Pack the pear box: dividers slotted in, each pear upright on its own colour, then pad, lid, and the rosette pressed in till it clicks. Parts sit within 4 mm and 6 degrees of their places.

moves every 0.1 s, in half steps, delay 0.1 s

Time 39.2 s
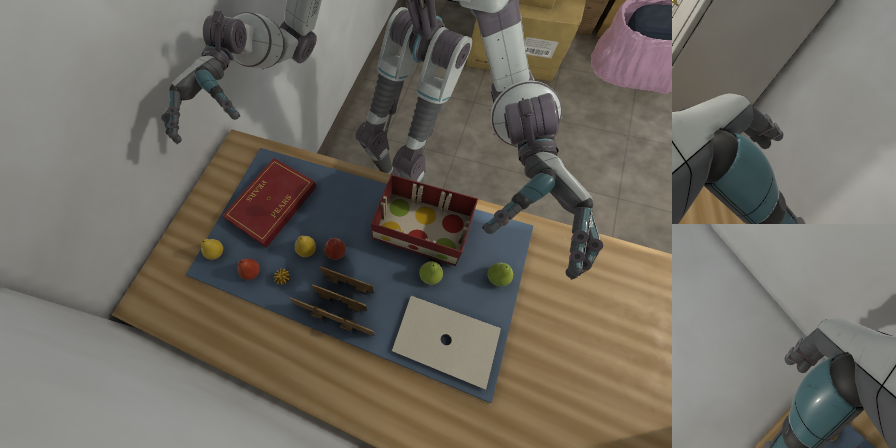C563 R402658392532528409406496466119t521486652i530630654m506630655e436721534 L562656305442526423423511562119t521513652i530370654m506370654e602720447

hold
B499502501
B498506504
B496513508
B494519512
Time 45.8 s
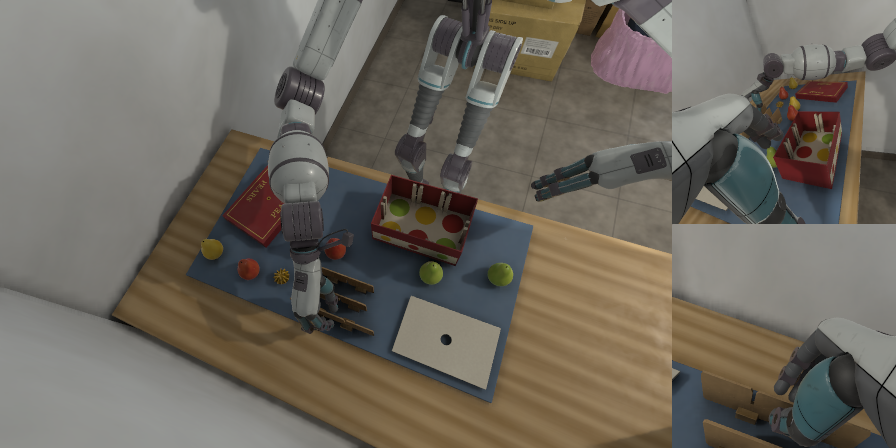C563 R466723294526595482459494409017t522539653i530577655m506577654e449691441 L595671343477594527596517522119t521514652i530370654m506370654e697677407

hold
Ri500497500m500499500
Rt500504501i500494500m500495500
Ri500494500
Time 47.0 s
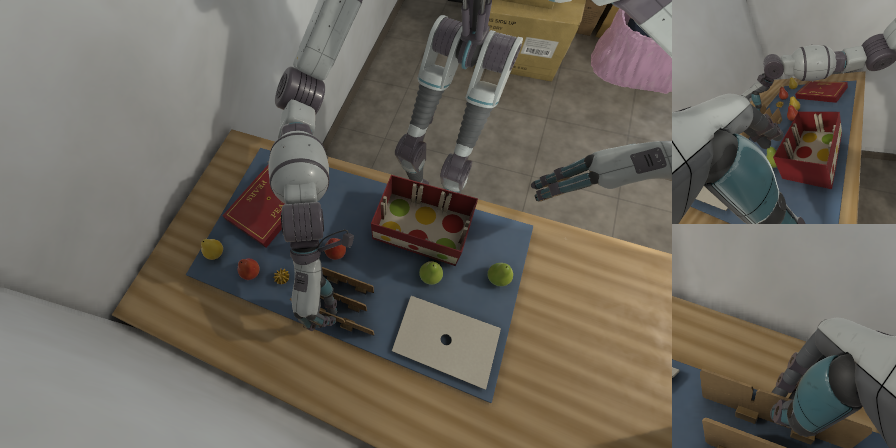C563 R466724294526595482459494409000t522547653i530566655m506567654e449692441 L595671343477594527596517522119t521514652i530370654m506370654e697677407

hold
Rt502520493
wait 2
R500496500
R500488500e493492498
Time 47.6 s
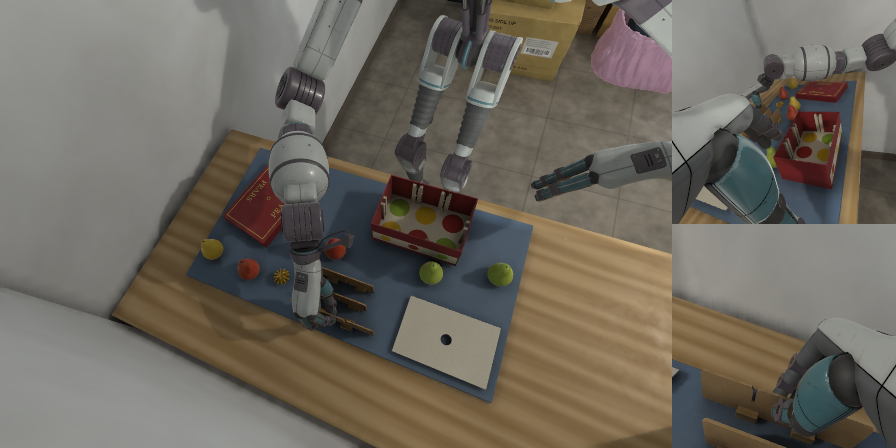C563 R466724294526595482459494409000t521548653i529565655m505566654e449692441 L595671343477594527596517522119t521514652i530370654m506370654e697677407

R500474500e489488497
R500460500
R506438506
R515414513
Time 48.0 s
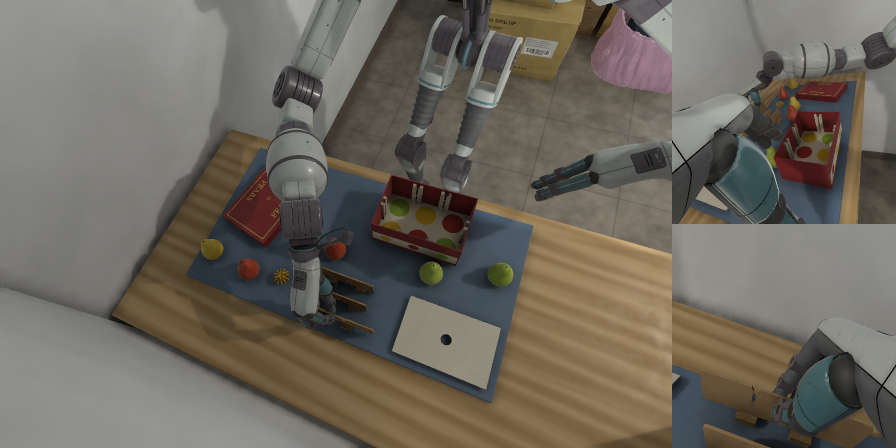C563 R466719294526595482459494409000t521548653i529565655m505566654e448690441 L595671343477594527596517522119t521514652i530370654m506370654e697677407

R532404530501500501500
R552410550e482490507
R567422566
R575438575503498503500
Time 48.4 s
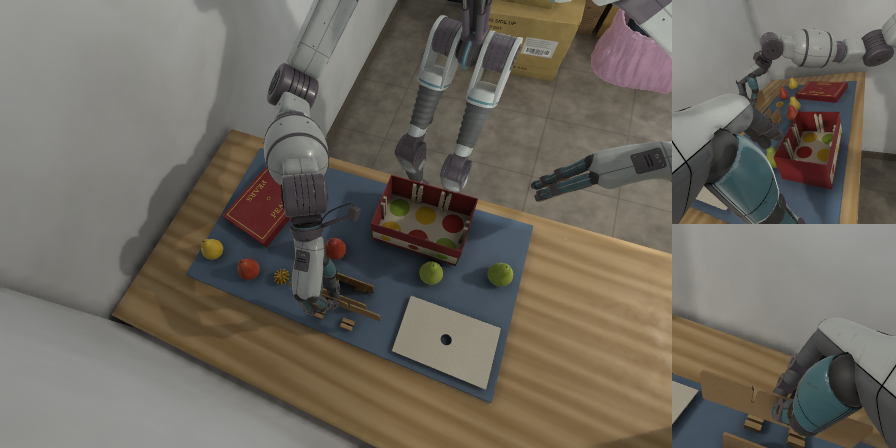C563 R472701300525595482459493409000t521548653i529565655m505566654e445687441 L595671343477594527596517522119t521514652i530370654m506370654e697677407

R584454580
R588466585504500501500
R589478586504500501500e508520520
R591484588e510518519
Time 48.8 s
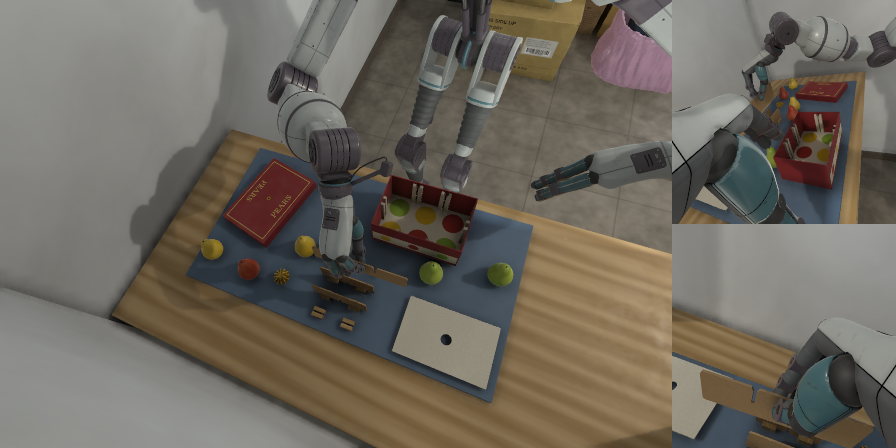C563 R486691314524595482459493409000t521548653i529565655m505566654e445691445 L595671343477594527596517522119t521514652i530370654m506370654e697677407

R592492589503498503500
R591498590
R592508589504498501500
R589512586504500501500e528528515
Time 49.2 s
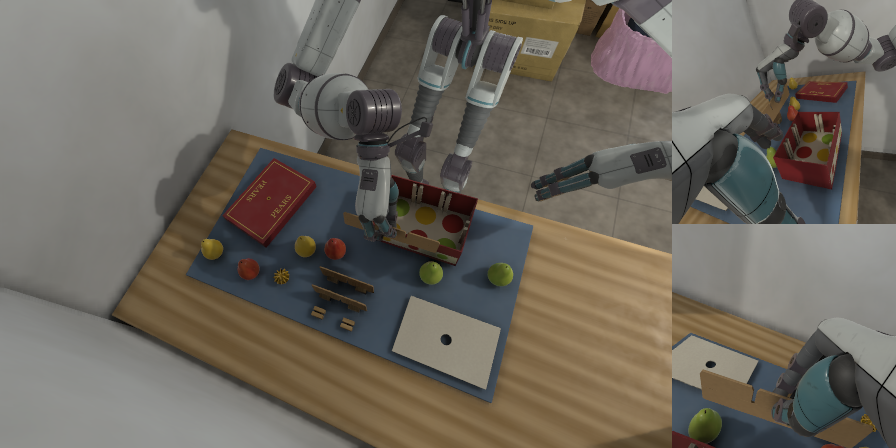C563 R507687334522596483459493409000t521548653i529565655m505566654e448696450 L595671343477594527596517522119t521514652i530370654m506370654e697677407

R585520579e528528515
R572526569e527528516
R550530549503498500500e522524517
R528524526
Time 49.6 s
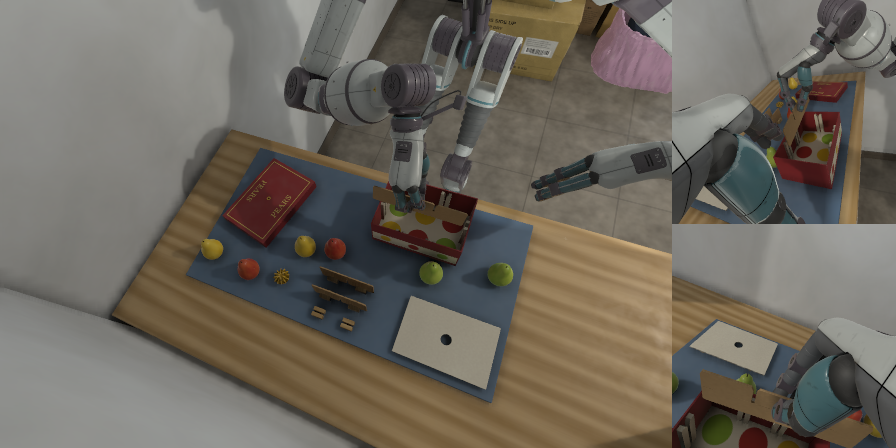C563 R522690349521596483459493409000t521548653i529565655m505566654e454702454 L595671343477594527596517522119t521514652i530370654m506370654e697677407

R511514509
hold
R500502500
hold
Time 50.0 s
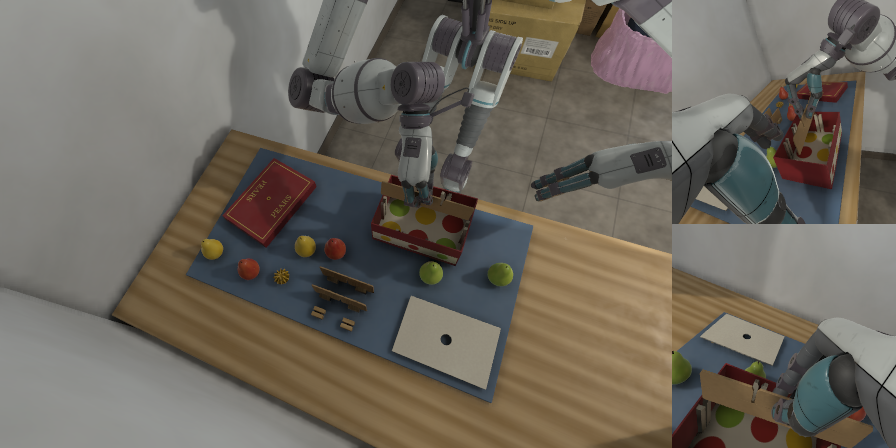C563 R527694354521597484459494409000t521548653i529565655m505566654e455704456 L595671343477594527596517522119t521514652i530370654m506370654e697677407

hold
R500508500499502501500
R501518499497504503500
R503524500
R503524500497502500500
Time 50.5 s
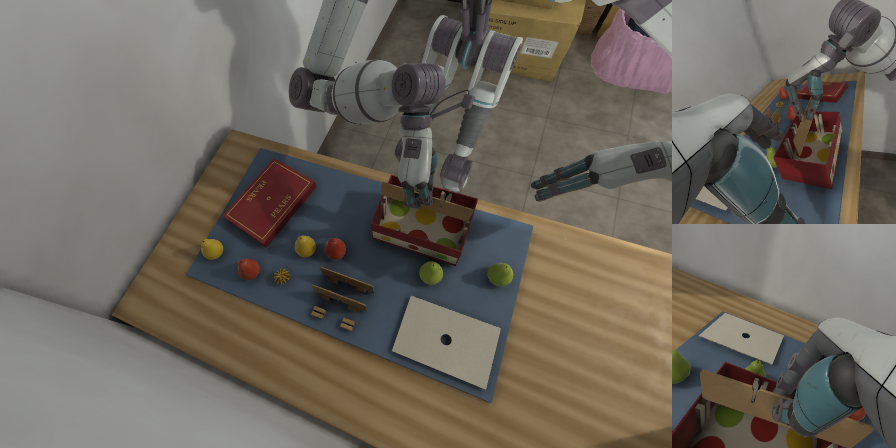C563 R527696354520597483458493409000t521548653i529565655m505566654e456705457 L595671343477594527596517522119t521514652i530370654m506370654e697677407

R501520499
R504516499500500497500
R501514499499500496500
R499516501496500493500
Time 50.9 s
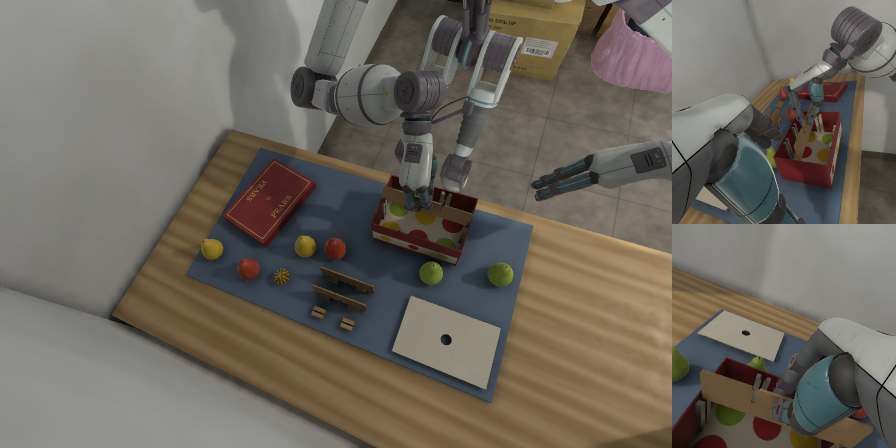C563 R528700354520596482458492410000t521548653i529565655m505566654e457707459 L595671343477594527596517522119t521514652i530370654m506370654e697677407

R496522501496500493500
R494526503497500494500e492506530
R496538501e494506528
R497546500e498508530
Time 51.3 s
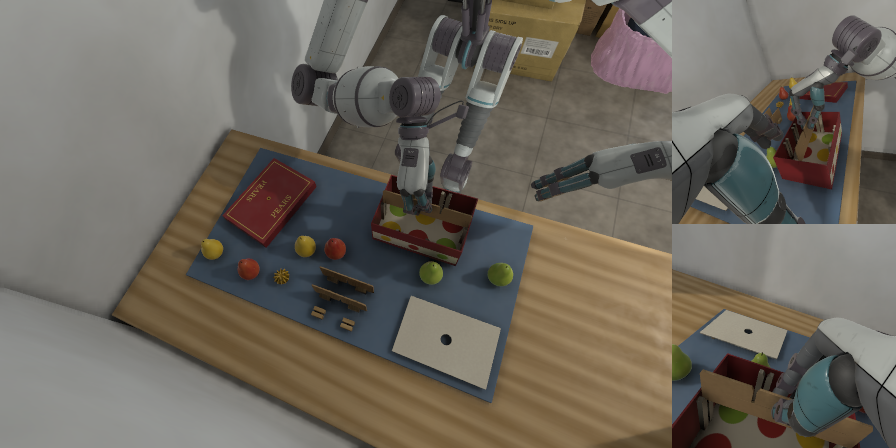C563 R527704354524595480457492410000t521548653i529565655m505566654e456708465 L595671343477594527596517522119t521514652i530370654m506370654e697677407

R500554500e502510531
R501554501e502510531
R500552500e502510528
R500546500e502508525
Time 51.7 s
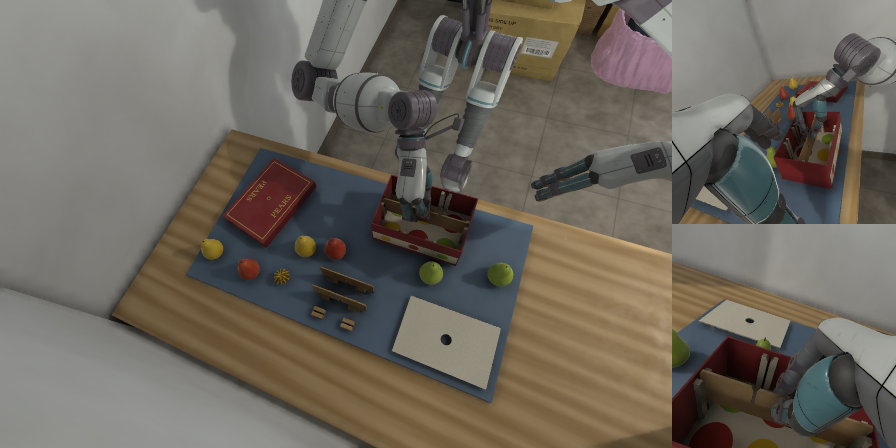C563 R527713354525595480457492410000t521548653i529565655m505566654e456710471 L595671343477594527596517522119t521514652i530370654m506370654e697677407

R500534500e501506518
R500522500
R500510500
hold
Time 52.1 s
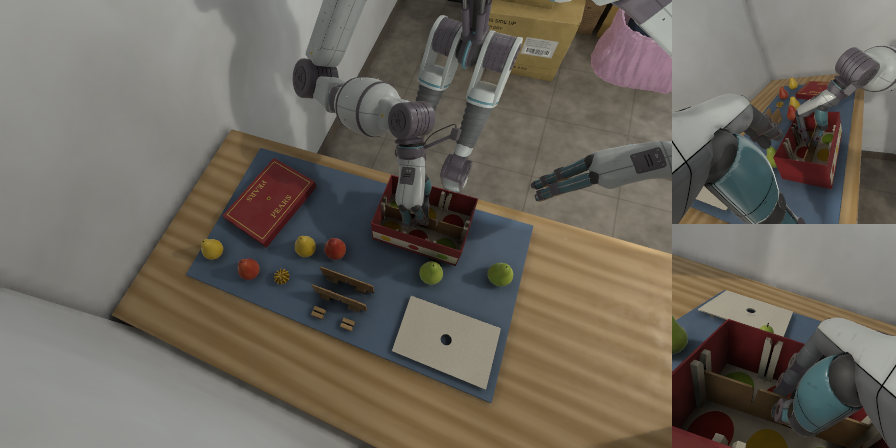C563 R527722354525595480457492410000t521548653i529565655m505566654e457711475 L595671343477594527596517522119t521514652i530370654m506370654e697677407

hold
Rt502515495i500489496m501496498
Rt500505499i500496499m500499500
Rt500499500i500501500m500501500
hold
Ri500501500m500501500
Rt500500499i500501500m500501500
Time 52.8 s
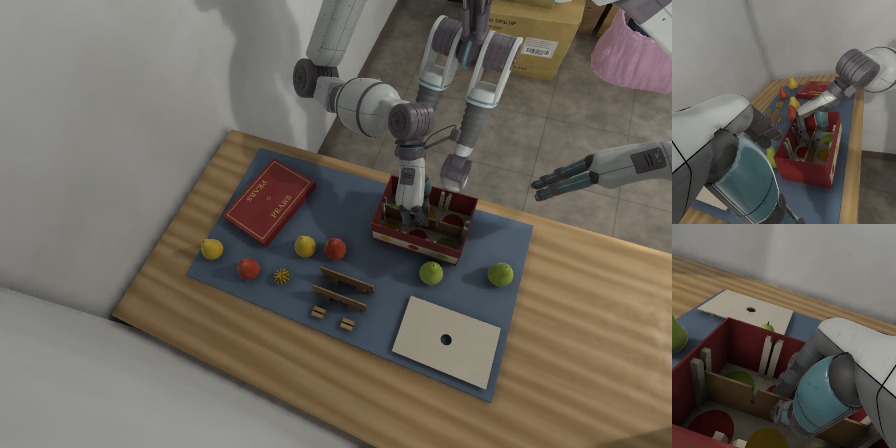C563 R527722354525595480457492410001t521546653i529567655m505568654e457711475 L595671343477594527596517522119t521514652i530370654m506370654e697677407

Rt500497500i500503500m500503500
Rt500493500i500510500m500507500
Ri500509499
Rt500497500i500506500
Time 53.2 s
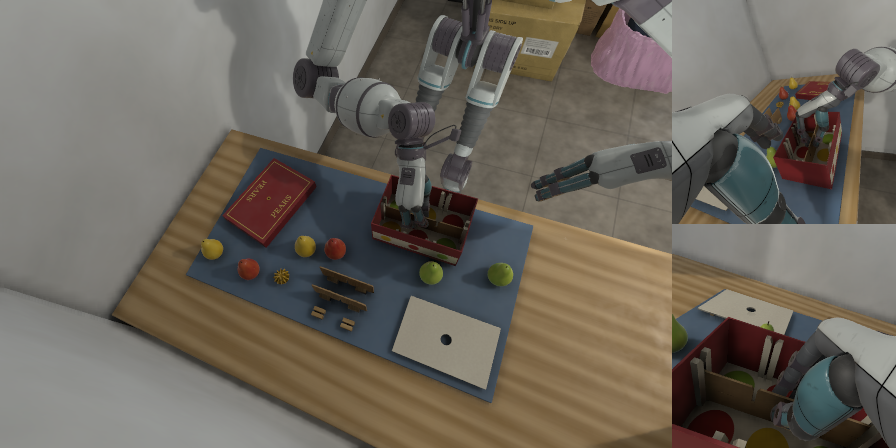C563 R527722354525595480457492410007t521543653i529570655m505571654e457711475 L595671343477594527596517522119t521514652i530370654m506370654e697677407

Ri500501500m500502500
hold
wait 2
R500490500
R500476500
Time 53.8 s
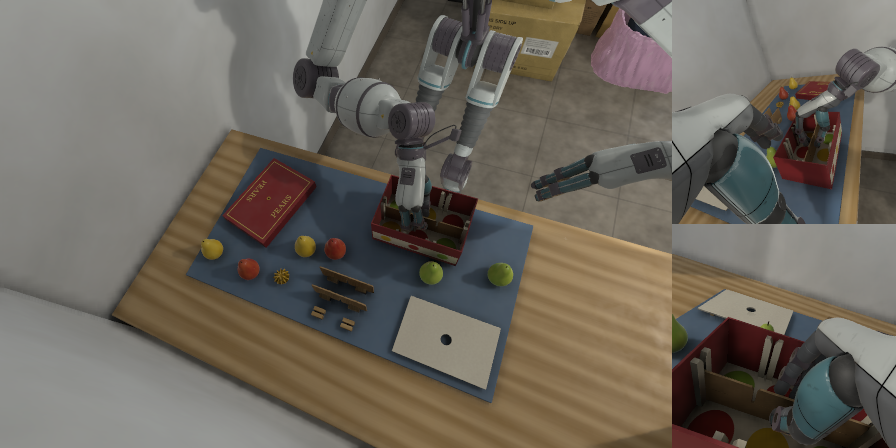C563 R527722354525595480457492410015t521540653i529576655m505576654e457711475 L595671343477594527596517522119t521514652i530370654m506370654e697677407

R500458500
R500444500e493488473
R500432500e492484463
R494424497e492482455
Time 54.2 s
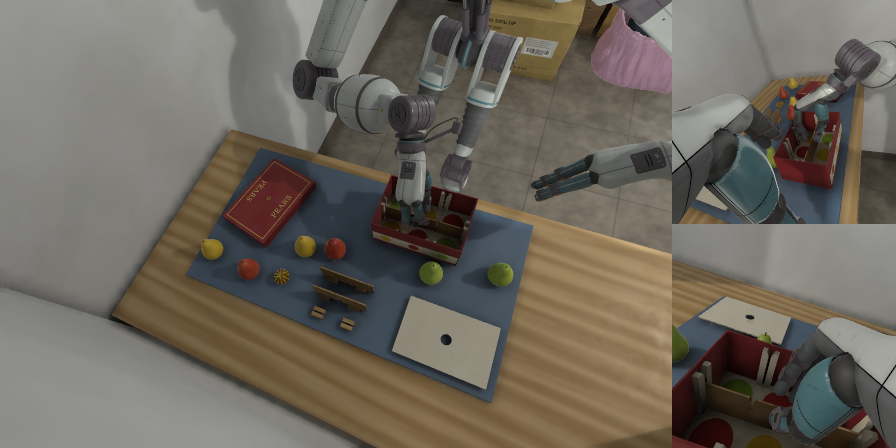C563 R527715354525595480457492410015t521540653i529576655m505576654e456710472 L595671343477594527596517522119t521514652i530370654m506370654e697677407

R475430483504500504500e485476447
R451442467506500509500t500499500i500501500m500501500e475464443
R426462449508500514500e463454447
R408484439511500520500e458450451
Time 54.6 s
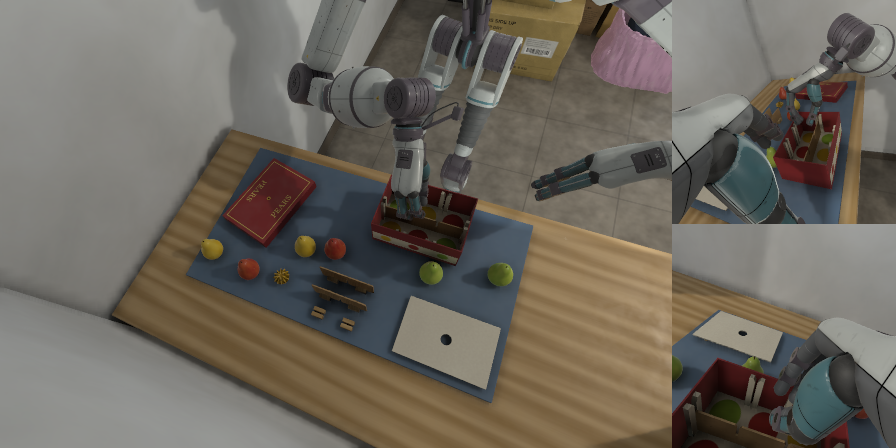C563 R524702352523595481457492410015t521540653i529576655m505576654e453705462 L595671343477594527596517522119t521514652i530370654m506370654e697677407

R399496433512500524500e457446453
R399504433512500527500e462446456
R402512433514498528500e467448460
R403518435514498528500e471452461
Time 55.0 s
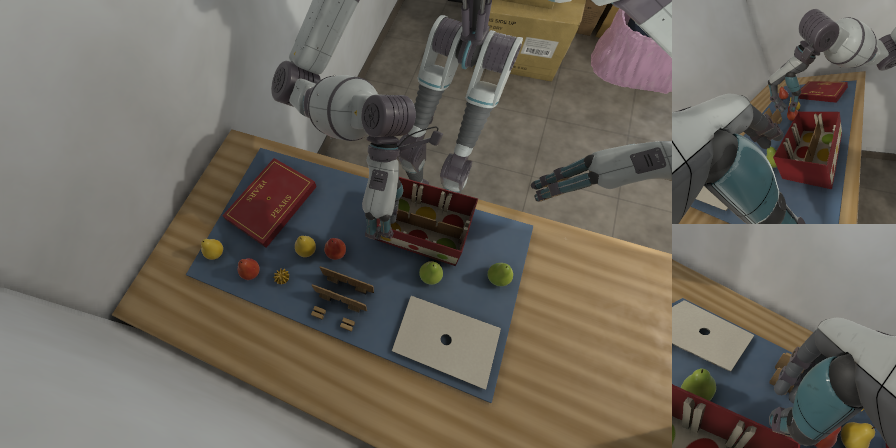C563 R502699338506599490459493409017t521539653i529577655m505577654e445694452 L595671343477594527596517522119t521514652i530370654m506370654e697677407

R405526436512500527500e476458467
R405534439510500524500e482464473
R417542446508500520500e488474481
R431548458505500517500e492486489
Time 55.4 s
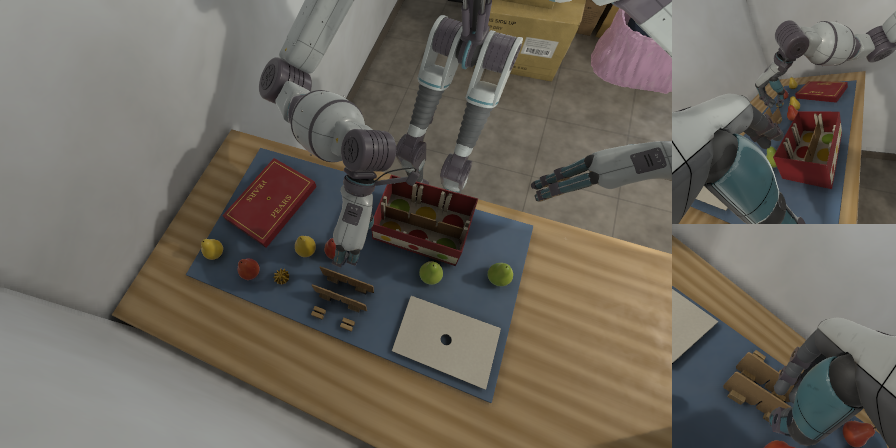C563 R481704325488599499461495408017t521539653i529577655m505577654e440685444 L595671343477594527596517522119t521514652i530370654m506370654e697677407

R458544474503500511500
R479532490
R496518499499498501500
hold
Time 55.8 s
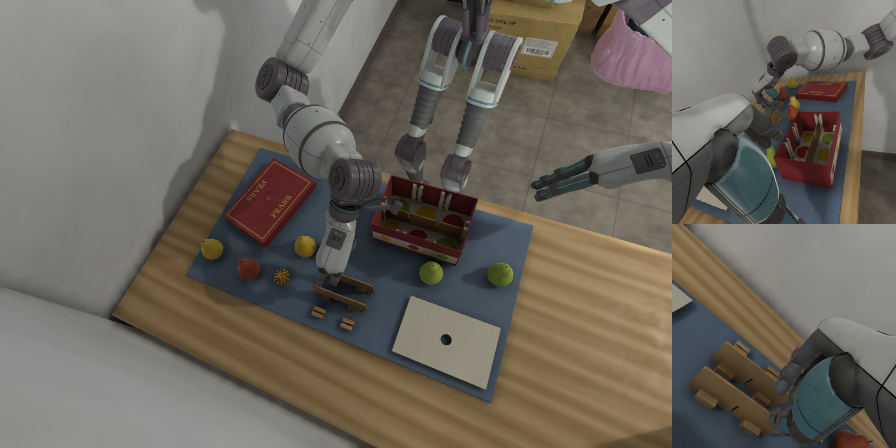C563 R470713319480598503461495408017t521539653i529577655m505577654e439683442 L595671343477594527596517522119t521514652i530370654m506370654e697677407

hold
hold
R500512500
R499524501
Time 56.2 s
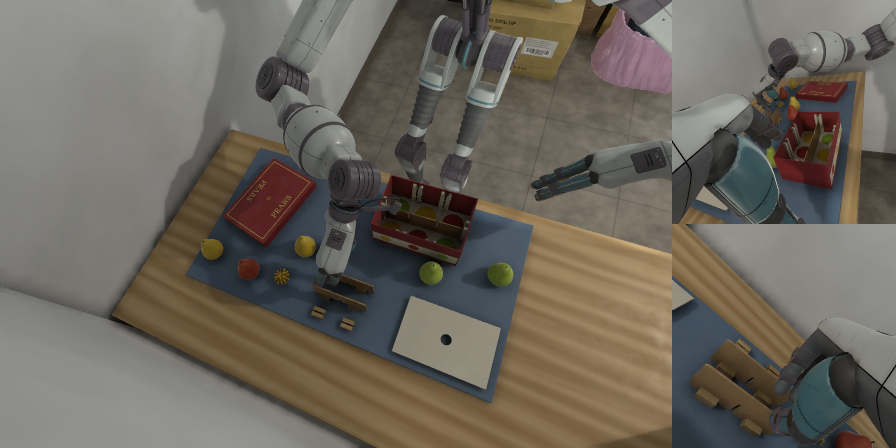C563 R470714319480598502462494408017t521539653i529577655m505577654e439684443 L595671343477594527596517522119t521514652i530370654m506370654e697677407

R497538503501502501500
R497542503
R499536501
R497526500
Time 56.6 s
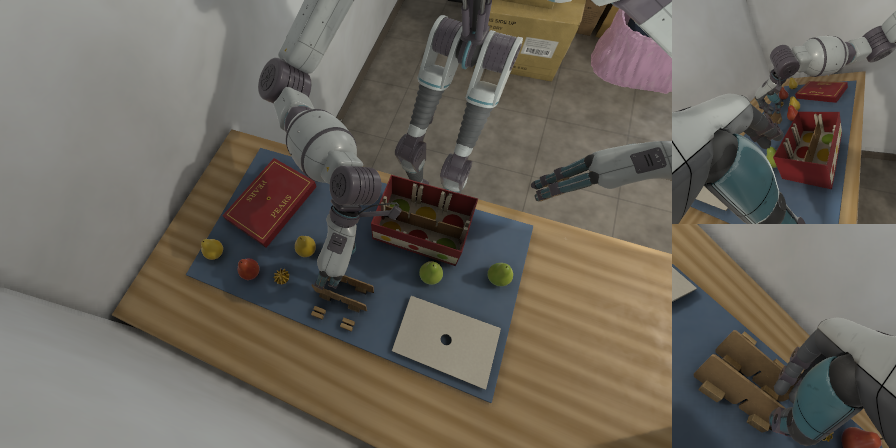C563 R470719320479598503461495408017t521539653i529577655m505577654e440686445 L595671343477594527596517522119t521514652i530370654m506370654e697677407

hold
hold
hold
R500500500t500503500i500496500m500497500
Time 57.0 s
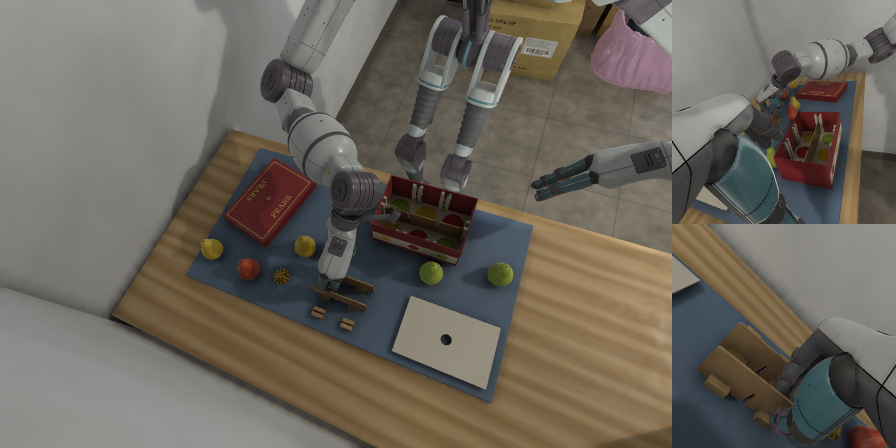C563 R470724320479598503461495408017t521539653i529577655m505577654e441687446 L595671343477594527596517522119t521514652i530370654m506370654e697677407

Rt500505500i500495500m500495500
Ri500494500
Rt500504500i500494500m500495500
Rt500504500i500494500m500495500
